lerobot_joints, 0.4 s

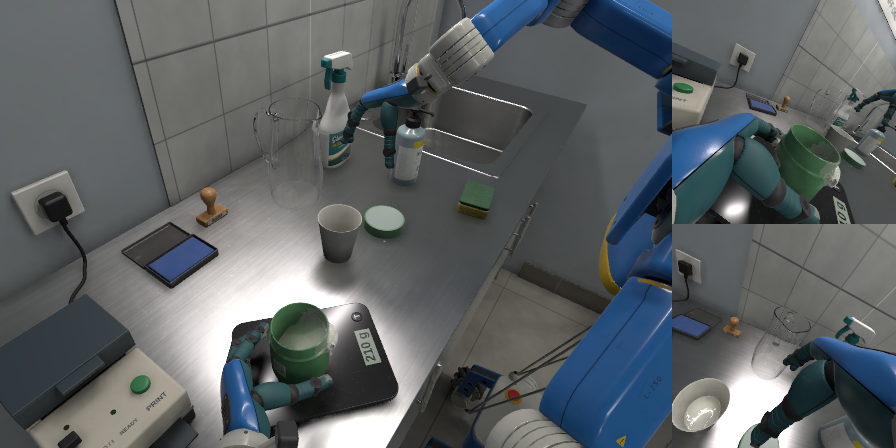R joints 111 20 -86 88 -109 74 -68, 552 190 1093, 5 25 -97, 98 -19 0, 96, tips 15 -9 124, 21 101 126, 4 103 125. L joints 4 49 39 61 109 -100 -7, 428 534 967, -1 -94 -34, -100 1 0, 96, tips 16 13 122, 22 -106 124, 5 -106 126. Torso joints 616. Camera 208 754 1461, 45 -62 -64, -79 -61 5
{"right_j1.pos": 110.8, "right_j2.pos": 20.5, "right_j3.pos": -85.5, "right_j4.pos": 88.2, "right_j5.pos": -108.9, "right_j6.pos": 74.1, "right_j7.pos": -67.5, "right_grip.pos": 100, "right_thumb_x.pos": 15.0, "right_thumb_y.pos": -8.8, "right_thumb_z.pos": 124.0, "right_index_x.pos": 20.6, "right_index_y.pos": 101.2, "right_index_z.pos": 125.7, "right_middle_x.pos": 3.8, "right_middle_y.pos": 102.7, "right_middle_z.pos": 124.9, "left_j1.pos": 4.0, "left_j2.pos": 49.3, "left_j3.pos": 38.6, "left_j4.pos": 60.7, "left_j5.pos": 108.7, "left_j6.pos": -99.7, "left_j7.pos": -6.9, "left_grip.pos": 100, "left_thumb_x.pos": 15.5, "left_thumb_y.pos": 12.8, "left_thumb_z.pos": 122.4, "left_index_x.pos": 21.7, "left_index_y.pos": -105.8, "left_index_z.pos": 124.2, "left_middle_x.pos": 4.6, "left_middle_y.pos": -106.4, "left_middle_z.pos": 125.7, "t1.pos": 615.8}

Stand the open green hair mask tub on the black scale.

{"right_j1.pos": 110.8, "right_j2.pos": 20.6, "right_j3.pos": -85.5, "right_j4.pos": 88.5, "right_j5.pos": -109.0, "right_j6.pos": 74.1, "right_j7.pos": -67.4, "right_grip.pos": 100, "right_thumb_x.pos": 14.8, "right_thumb_y.pos": -8.9, "right_thumb_z.pos": 124.4, "right_index_x.pos": 20.6, "right_index_y.pos": 102.5, "right_index_z.pos": 125.3, "right_middle_x.pos": 3.7, "right_middle_y.pos": 102.8, "right_middle_z.pos": 124.8, "left_j1.pos": 12.9, "left_j2.pos": 59.9, "left_j3.pos": 37.5, "left_j4.pos": 43.4, "left_j5.pos": 108.4, "left_j6.pos": -106.9, "left_j7.pos": -10.1, "left_grip.pos": 100, "left_thumb_x.pos": 15.5, "left_thumb_y.pos": 12.8, "left_thumb_z.pos": 123.5, "left_index_x.pos": 21.7, "left_index_y.pos": -105.8, "left_index_z.pos": 124.2, "left_middle_x.pos": 4.7, "left_middle_y.pos": -107.2, "left_middle_z.pos": 125.4, "t1.pos": 615.8}
